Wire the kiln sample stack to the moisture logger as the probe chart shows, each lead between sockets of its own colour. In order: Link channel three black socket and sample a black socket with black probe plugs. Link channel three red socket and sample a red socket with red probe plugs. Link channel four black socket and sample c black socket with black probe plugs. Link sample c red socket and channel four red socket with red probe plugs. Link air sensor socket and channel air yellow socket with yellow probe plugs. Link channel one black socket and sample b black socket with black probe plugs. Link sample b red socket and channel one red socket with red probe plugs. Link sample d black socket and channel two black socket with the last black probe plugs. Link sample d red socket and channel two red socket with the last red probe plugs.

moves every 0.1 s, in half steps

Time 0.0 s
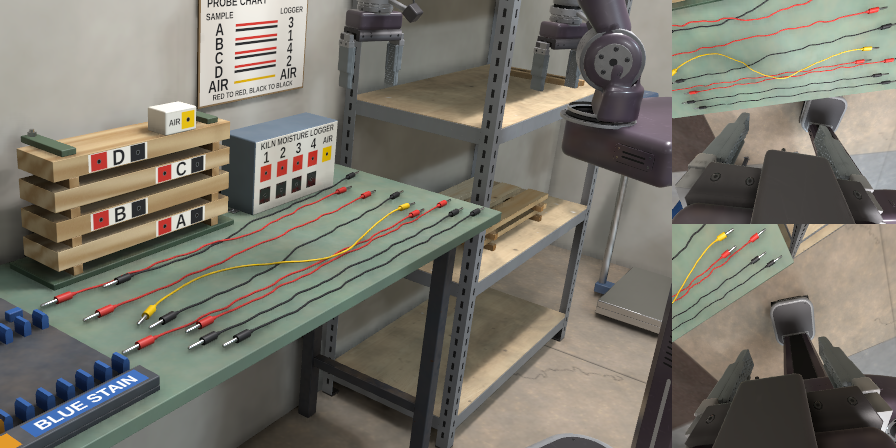C521 R618576665499600500581500558094e672476658 L521573620500600500582500558094e580482608

R502498500 L502498500
B501502501
B503509504
R502500498 L502498498 B506519509
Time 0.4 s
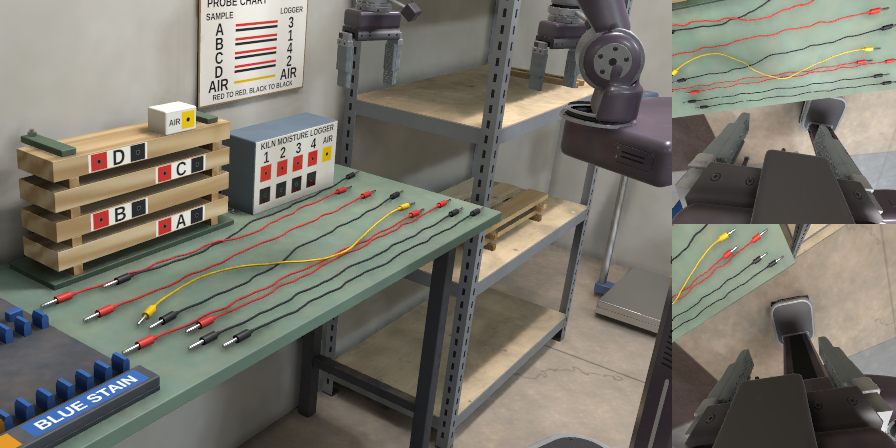C521 R616576664499600500581501559094e670476657 L519572618499600500581500558094e578482607

B509528513
B512537517
B514545521
B516552525
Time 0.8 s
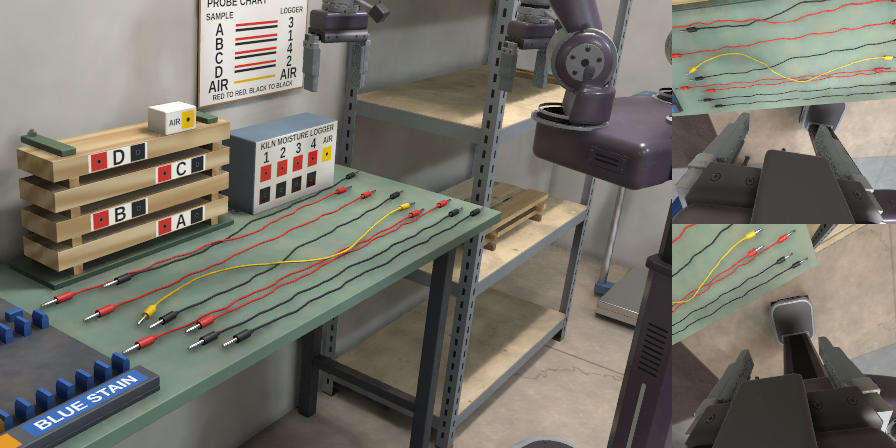C521 R596576655499600500578501563094e653476652 L502573604500600500578500563094e564482597

B517557527
B519561529
B520565531
B520566532
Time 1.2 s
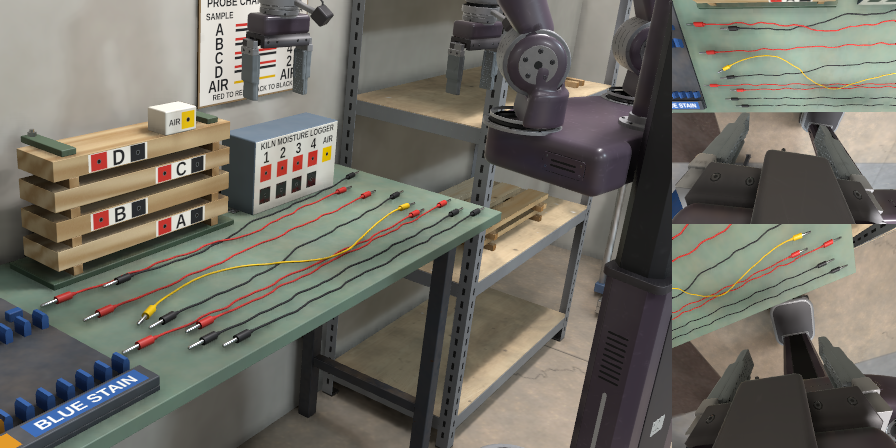C521 R567576640500600500572500569094e625476642 L478573581500600500572500569094e541482580

B520567532
B521567531
B520565530
B518560529
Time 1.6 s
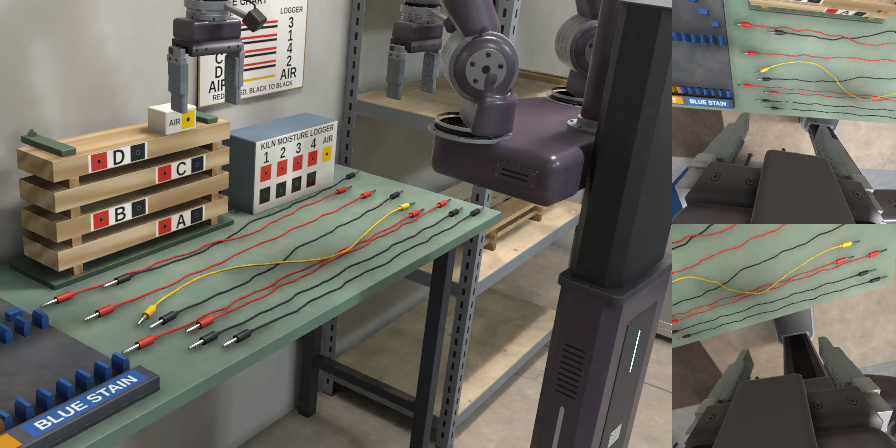C521 R537577620500600500565500576094e595476628 L454573554500600500566500575094e517482559

B517555526
B516550523
B513542520
B510533516
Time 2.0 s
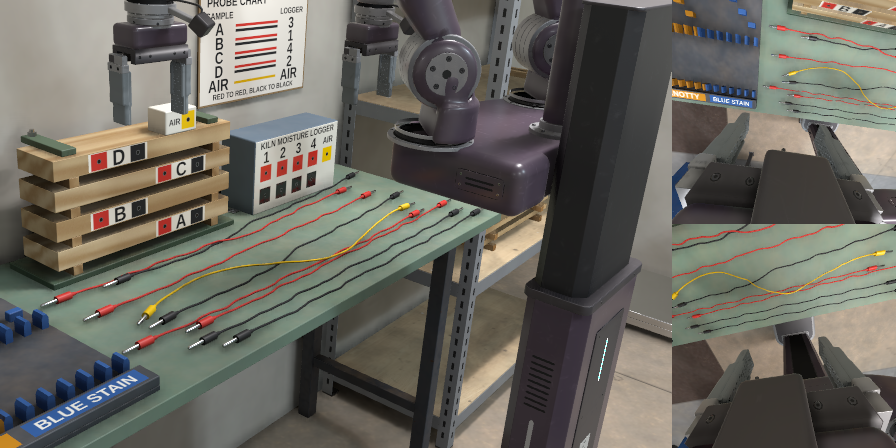C521 R518577605500600500560500580094e574476616 L439573533500600500561500580094e501482541

B508524512
B505515507
hold
hold
